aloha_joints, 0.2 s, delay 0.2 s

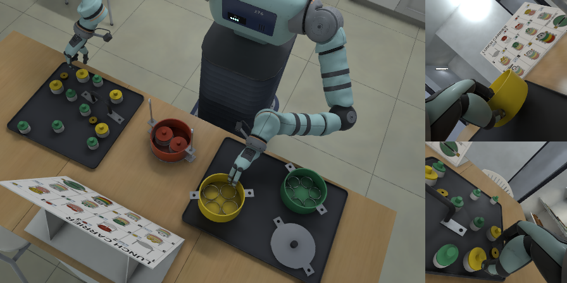R joints 93 115 -99 123 -141 55 -116, 465 -474 80, 0 0 -100, 88 -47 0, 17, tips 13 18 104, 13 60 106, 5 37 62. L joints 46 45 -33 113 22 -73 77, 630 169 66, 51 -4 -86, -86 7 -51, 0, tips 14 -35 102, 19 -45 103, 3 -48 104. Torso joints 136. Base. Camera 1118 222 1125, -48 -13 -87, -40 91 8
[0.795, 0.784, -0.575, 1.979, 0.390, -1.282, 1.339, 0.00, 0.014, -0.035, 0.102, 0.019, -0.045, 0.103, 0.003, -0.048, 0.104, 1.621, 2.008, -1.735, 2.153, -2.459, 0.954, -2.031, 0.21, 0.013, 0.018, 0.104, 0.013, 0.060, 0.106, 0.005, 0.037, 0.062, 0.136, 0.000, 0.000, 0.000]

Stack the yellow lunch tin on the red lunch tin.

[0.923, 0.810, -0.503, 2.073, 0.628, -1.511, 1.355, 0.00, 0.018, -0.057, 0.089, 0.016, -0.029, 0.095, 0.004, -0.039, 0.099, 1.621, 2.009, -1.735, 2.153, -2.459, 0.953, -2.031, 0.21, 0.013, 0.018, 0.104, 0.012, 0.060, 0.106, 0.005, 0.037, 0.062, 0.136, 0.000, 0.000, 0.000]
